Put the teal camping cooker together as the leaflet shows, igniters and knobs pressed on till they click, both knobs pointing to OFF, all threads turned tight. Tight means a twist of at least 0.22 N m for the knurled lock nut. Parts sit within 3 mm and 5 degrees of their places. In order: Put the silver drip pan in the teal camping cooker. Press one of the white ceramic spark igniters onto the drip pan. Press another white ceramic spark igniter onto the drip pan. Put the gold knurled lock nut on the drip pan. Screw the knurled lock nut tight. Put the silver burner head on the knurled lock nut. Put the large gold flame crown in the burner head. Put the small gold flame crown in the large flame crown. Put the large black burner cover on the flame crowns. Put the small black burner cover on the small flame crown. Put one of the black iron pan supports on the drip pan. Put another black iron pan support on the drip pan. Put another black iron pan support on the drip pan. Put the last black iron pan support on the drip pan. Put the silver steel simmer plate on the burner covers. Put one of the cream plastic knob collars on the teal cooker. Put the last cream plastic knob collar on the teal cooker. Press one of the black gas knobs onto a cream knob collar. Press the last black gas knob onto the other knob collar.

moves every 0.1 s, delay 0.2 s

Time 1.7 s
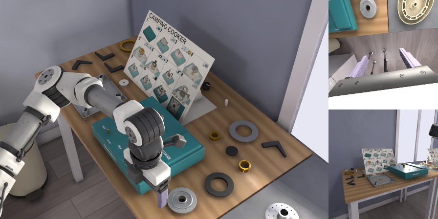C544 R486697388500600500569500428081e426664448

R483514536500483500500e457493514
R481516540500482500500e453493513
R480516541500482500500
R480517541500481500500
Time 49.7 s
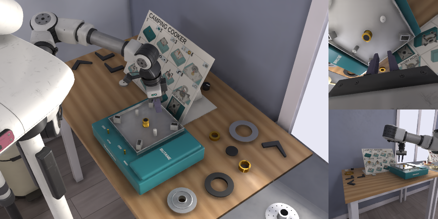C544 R497737503513599501492500600039e408671532

R552501491500500504500
R552502491500500504500
R551505491500500504500
R548513491500500503500
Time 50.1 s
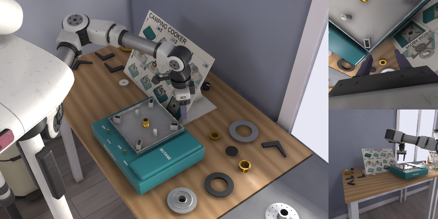C544 R518737499506600500492500600062e434673529

R543521492500500503500
R532527495
R522529497501500501500
R513532499
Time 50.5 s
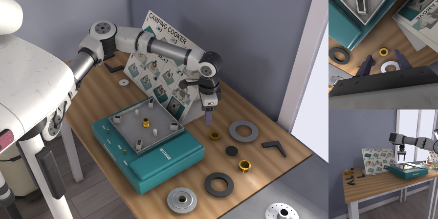C544 R536742496501600500492501600062e449677523

R509532499500500500500
R504529500
R502523500
R501513500
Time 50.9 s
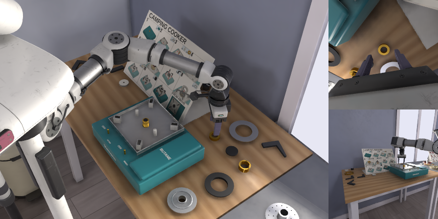C544 R543756495500600500491500600062e458686519

hold
hold
hold
R500508501
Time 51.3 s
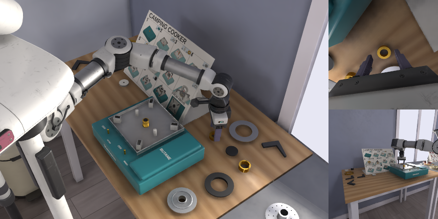C544 R543761495500600500491500600062e458687519

R499516502
R499517502
R500512501
hold
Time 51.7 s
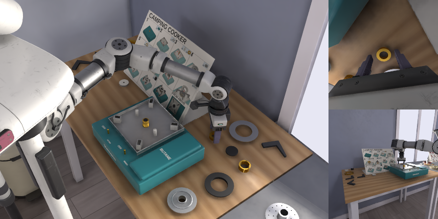C544 R543766496500600500491500600062e458690519

hold
R500500500500500500460
R500500500500500500460
R500500500500500500460
R500500500500500500460
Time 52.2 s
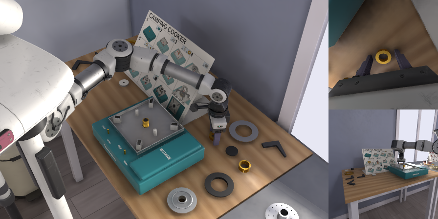C544 R543767496500600500491500600062e458691519

R500500500500500500460
hold
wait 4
R500490500
R500478500
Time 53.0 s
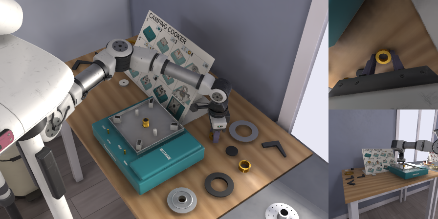C544 R543767496500600500491500600040e458691519

R500467500
R498462500
R489458501
R477458501
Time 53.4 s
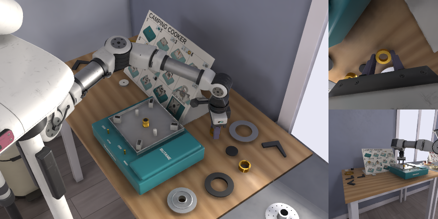C544 R543758496500600500491500600040e457684519

R463465500
R454476500
R449486500
R447492499
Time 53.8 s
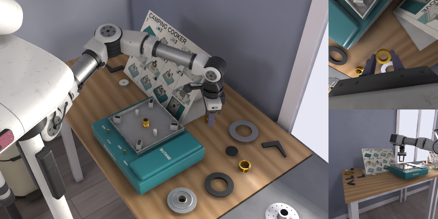C544 R532742496500600500491500600040e445675525

R445495499
R445496499
R445497500e450497510
R446498500
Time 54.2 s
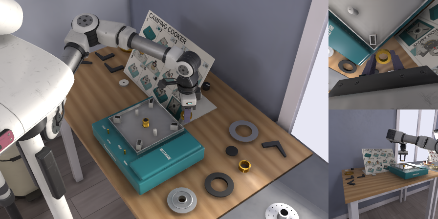C544 R513739495500600500492500600040e430671529

R448499500
R452501499
R463505499
R476508500
